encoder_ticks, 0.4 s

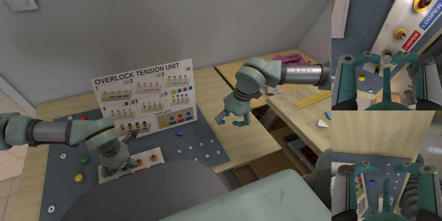R joints 95 75 -112 124 -126 89 49, 358 -379 136, 0 0 -100, -91 42 0, 36, tips 0 -26 132, 23 13 133, -23 13 133. L joints 78 24 -106 125 -140 95 -43, 338 68 78, 0 0 -100, -49 -87 0, 30, tips 0 23 132, 20 -12 132, -20 -12 133. Torso joints 391. Base. Head -18 51. Camera 97 -26 659, 59 -20 -78, -32 -95 0
3125,2905,768,3463,618,3058,2602,36,0,-26,132,23,13,133,-23,13,133,2938,2321,839,3475,450,3132,1555,30,0,23,132,20,-12,132,-20,-12,133,391,0,0,2048,1839,2634

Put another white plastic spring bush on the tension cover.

3125,2905,769,3464,617,3058,2603,36,0,-26,132,23,12,132,-23,13,133,3000,2442,848,3474,529,3103,1432,30,0,23,132,19,-11,132,-20,-11,133,391,0,0,2048,1839,2634
